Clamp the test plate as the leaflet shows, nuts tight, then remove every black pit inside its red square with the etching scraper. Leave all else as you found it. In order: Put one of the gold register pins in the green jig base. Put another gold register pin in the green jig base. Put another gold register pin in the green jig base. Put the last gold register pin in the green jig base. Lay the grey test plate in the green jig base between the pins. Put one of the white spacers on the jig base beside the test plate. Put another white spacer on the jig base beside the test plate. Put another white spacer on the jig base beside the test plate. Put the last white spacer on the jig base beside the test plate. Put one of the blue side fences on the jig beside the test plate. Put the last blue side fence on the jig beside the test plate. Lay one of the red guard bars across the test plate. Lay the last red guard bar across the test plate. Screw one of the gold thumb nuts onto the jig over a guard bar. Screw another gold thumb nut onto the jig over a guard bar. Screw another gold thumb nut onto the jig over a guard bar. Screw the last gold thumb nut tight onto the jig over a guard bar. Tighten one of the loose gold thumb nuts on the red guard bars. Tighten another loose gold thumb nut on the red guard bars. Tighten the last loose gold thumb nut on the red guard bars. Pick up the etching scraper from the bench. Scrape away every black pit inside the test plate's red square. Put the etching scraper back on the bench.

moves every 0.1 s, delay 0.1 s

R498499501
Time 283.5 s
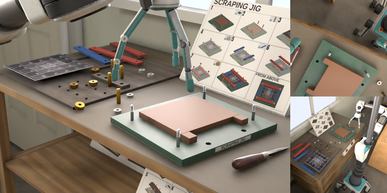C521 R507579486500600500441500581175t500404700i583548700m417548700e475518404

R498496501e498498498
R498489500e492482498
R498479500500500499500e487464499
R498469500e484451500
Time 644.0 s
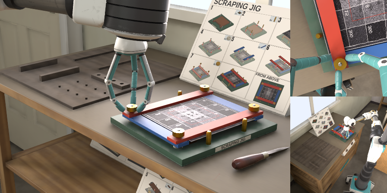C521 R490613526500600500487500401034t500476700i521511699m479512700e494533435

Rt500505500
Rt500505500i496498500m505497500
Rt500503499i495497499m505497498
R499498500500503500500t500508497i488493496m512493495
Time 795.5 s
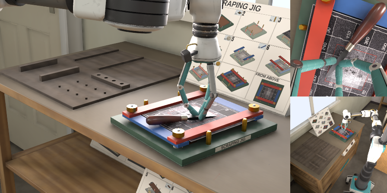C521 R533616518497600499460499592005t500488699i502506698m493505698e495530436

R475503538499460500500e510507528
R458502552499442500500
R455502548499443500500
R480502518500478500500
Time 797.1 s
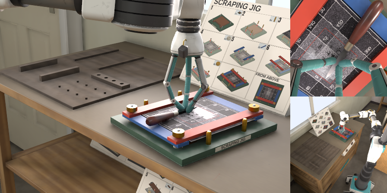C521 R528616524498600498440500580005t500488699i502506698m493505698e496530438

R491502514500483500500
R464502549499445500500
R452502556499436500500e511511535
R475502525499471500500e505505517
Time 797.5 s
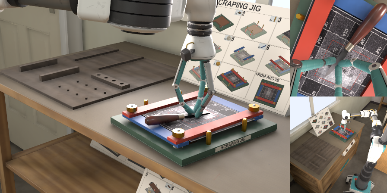C521 R527616526498600498430500572005t500487699i502505698m492504698e497532444

R510502487500517500500e498496493
R535503451501555500500
R538503438501564501500
R517502470500529501500
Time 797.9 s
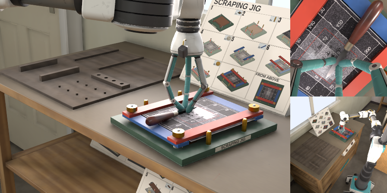C521 R528616524498600498440500580005t500488699i502506698m493505698e496530438

R491502514499483500500
R464502549499445500500
R452502556499436500500
R475502525500471500500
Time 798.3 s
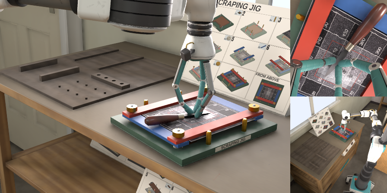C521 R527616526498600498430500572005t500487699i502505698m492504698e497532443

R510502487500517500500
R535502452501555500500
R539503439500564501500
R517502470500529501500
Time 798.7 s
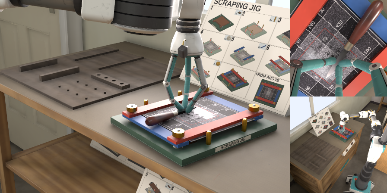C521 R528616524498600498440500580005t500488699i502506698m493505698e495531438

R491502514500483500500e504503511
R464502549500445500500e511509532
R452502556499436499500
R475502525499471500500
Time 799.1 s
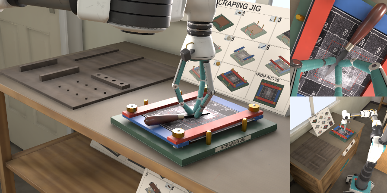C521 R527616526498600498430499572005t500487699i502504698m492504698e497532443

R510502487500517500500
R535502452500555501500
R539502438501565501500
R519502467500533500500
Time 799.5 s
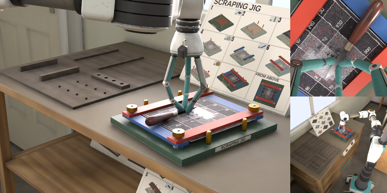C521 R528616524498600498440500580005t500488699i502506698m493505698e496530438

R496502507500491500500
R473502542499456500500
R460502553499443500500e512511537
R464502540499455500500
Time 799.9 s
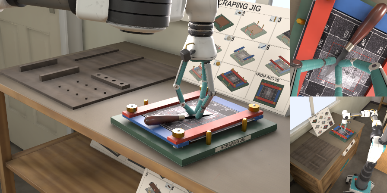C521 R528616524498600498437500577005t500487699i502505698m493504698e497532442

R477502522500473500500
R489502508
hold
hold
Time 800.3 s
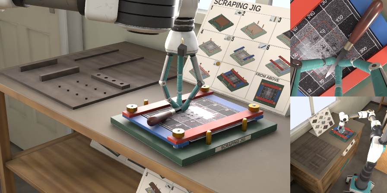C521 R521616532499600497416500554004t500487699i502504698m493504698e498533446

hold
R514502483500520500500
R528502465500540500500
R537503446500557500500
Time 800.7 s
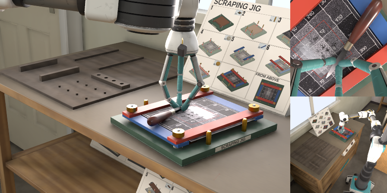C521 R524616529498600498425500566005t500488699i502505698m493505698e497532443

R531503443500557501500
R511502476500522500500
R488502518500479500500
R463502550499443500500
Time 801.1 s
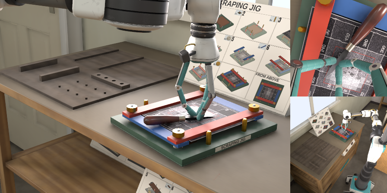C521 R531616519498600499452500588005t500487699i502505698m492504698e495530437

R452502556499435500500e512511537
R476502525499470500500
R510502487500516500500
R535502452501555501500
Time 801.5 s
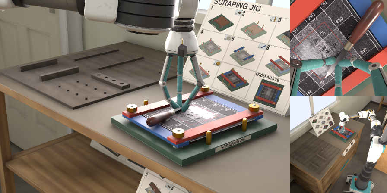C521 R523616530499600497420501560005t500488699i502505698m493505698e498532444

R538503439501564501500
R517502470500529500500
R491502514499483500500
R464502549499445500500
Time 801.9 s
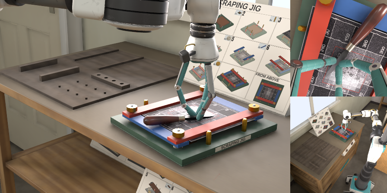C521 R531616519498600499451500587005t500487699i502505698m492504698e495530437

R452502556499436500500
R475502525500471500500
R510502487500517500500
R535502452501555500500
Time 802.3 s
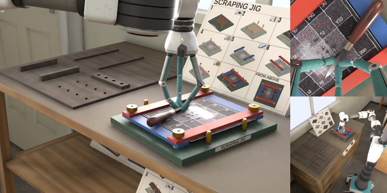C521 R522616530499600497420500560005t500488699i502505698m493505698e497533444

R538502439500564501500
R517502470500529501500
R491502514500483500500e504503511
R464502549500445500500e511510532
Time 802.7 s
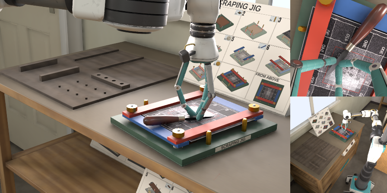C521 R531616519497600499451499587005t500487699i502505698m492504698e495530437

R452502556499436499500e512509537
R476502525499471500500
R510502487500517500500
R535502452500555501500
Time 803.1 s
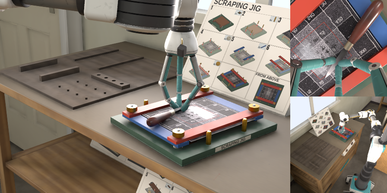C521 R522616530499600497420501560005t500488699i502505698m493505698e497532444

R538502439501564501500
R517502470500529500500
R491502514500483500500
R464502549499445500500
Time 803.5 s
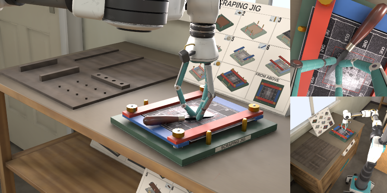C521 R531616519497600499451500587005t500487699i502505698m492504698e495530437

R452502556499436500500
R476502525499471500500
R510502487500517500500
R535502452501555500500
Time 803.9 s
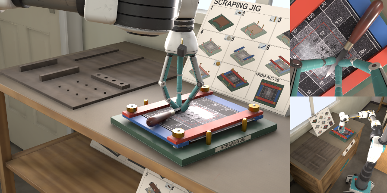C521 R522616530499600497420501560005t500488699i502505698m493505698e497533444

R538502439501564500500
R517502470500529501500
R491502514500483500500e505502513
R464502549499445500500
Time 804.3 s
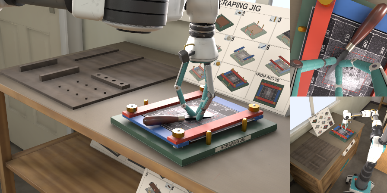C521 R531616519497600499451500587005t500487699i502505698m492504698e495530437

R452502557499435500500
R473502528499467500500
R505502494500510500500
R531502462501545500500
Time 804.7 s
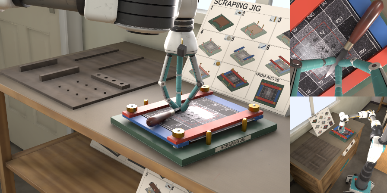C521 R522616531499600497418501558005t500488699i502505698m493505698e498532444

R538502447501557501500
R528502455500545501500
R515502472
R504502489499511500500
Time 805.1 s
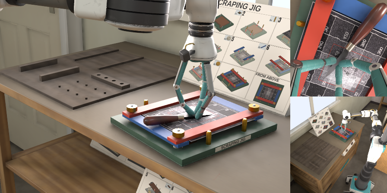C521 R532616517497600499457499590005t500488699i502506698m493505698e495530436

hold
hold
hold
R499502498500500500500
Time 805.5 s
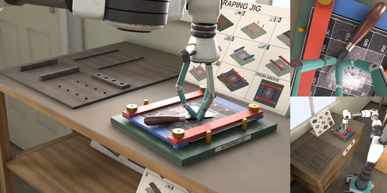C521 R532616517497600499460500592005t500488699i502506698m493505698e495529435

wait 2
R488502518500480500500
R475502538500460500500
R459502553500442500500
R454502549499443500500e510510532
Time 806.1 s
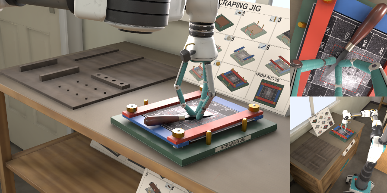C521 R529616523498600499439500579005t500487699i502505698m492504698e497532441

R480502518499478500500e504503513
R514502482500522500500e497496490
R537502450501557500500e490488467
R539502438501565501500
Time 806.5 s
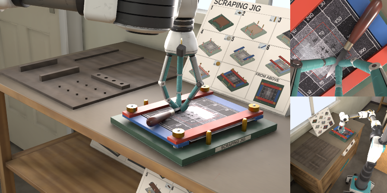C521 R524616528499600497426501567005t500488699i502505698m493505698e497531441

R517502470500529501500
R491502514500483500500
R463502549499445500500
R451502556499436500500
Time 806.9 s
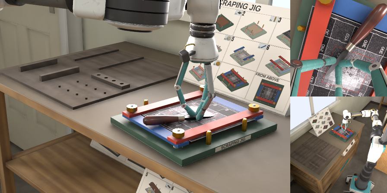C521 R530616521497600499445500584005t500487699i502505698m492504698e496531440

R475502525499471500500
R511502487500517500500
R536502452501555500500
R539502438501564501500
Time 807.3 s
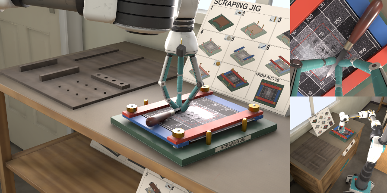C521 R524616528498600497426501567005t500488699i502505698m493505698e497532441

R517502470500529501500
R491502514499483500500
R463502550499445500500e512510534
R451502557499436499500e512510537
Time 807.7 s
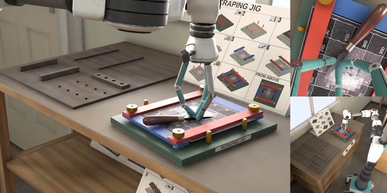C521 R530616521497600499445500584005t500487699i502505698m492504698e496531440

R475501525500471500500e505504516
R510502487500517500500
R536502451501555501500
R539502438501564501500
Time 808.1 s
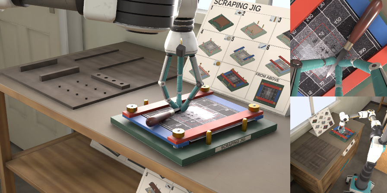C521 R524616528498600498426500567005t500488699i502505698m493505698e497531441

R517502470500529500500
R491502514499483500500
R463502550499445500500
R452502557499436500500
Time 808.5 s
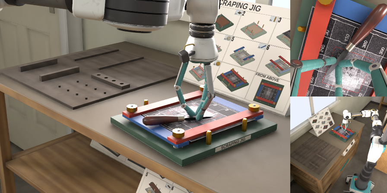C521 R529616521498600499445500584005t500487699i502505698m492504698e496531440

R475501525500471500500
R510502486500517500500
R536502451501555500500
R539502439500564500500
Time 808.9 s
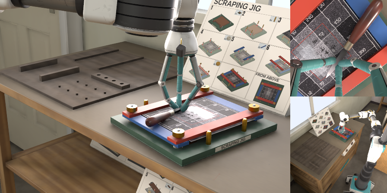C521 R524616528498600498426500567005t500488699i502505698m493505698e496532441

R517502470500529500500
R491502514500483500500e505502513
R463502549500445500500
R452501557499436500500
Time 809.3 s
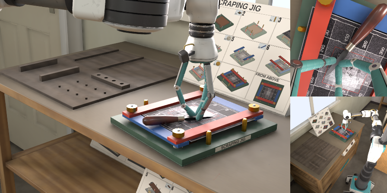C521 R529616521498600499445500584005t500487699i502505698m492504698e496531439

R476501526499471500500
R510502487500517500500
R536502451500555501500
R539502437501565501500
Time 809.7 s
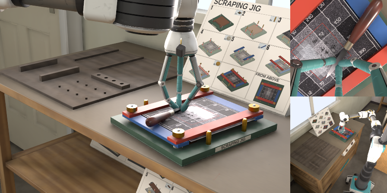C521 R524616528499600498426501567005t500488699i502505698m493505698e496532441

R519502466500533501500
R496502508500491500500
R472502542499455500500
R460501554499443499500e512510535
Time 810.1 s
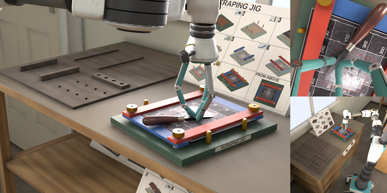C521 R530616519497600499449499586005t500487699i502505698m492504698e496531438

R464501541499455500500e509506528
R477501523500474500500e504504514
Re501503504
hold
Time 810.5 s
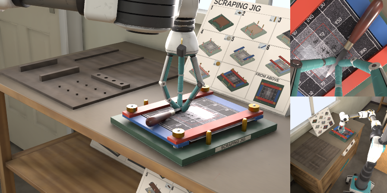C521 R521616532499600497416501555004t500487699i502504698m493504698e498533445

hold
hold
R513502483500519500500
R528502465500539500500
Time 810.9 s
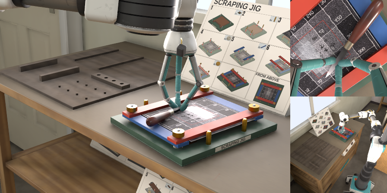C521 R521616531498600498417500556004t500488699i502505698m493504698e498533445

R537502445500557500500
R532502442500557501500
R511502476500522500500
R487502519500479500500
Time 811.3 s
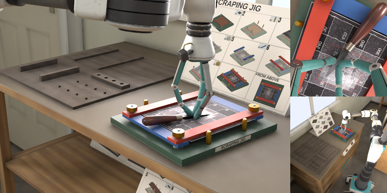C521 R531616516497600499458500591005t500488699i502506698m493505698e494529435

R463502551499443500500
R452502556499435500500e512513537
R476502525499470500500e505505516
R510502487500517500500e498496493
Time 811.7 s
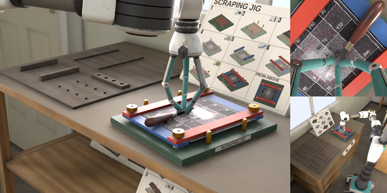C521 R521616531499600497416501555005t500487699i502504698m493504698e498533444

R535502452501555500500
R538502439501564501500
R517502470500529501500
R491502514499483500500
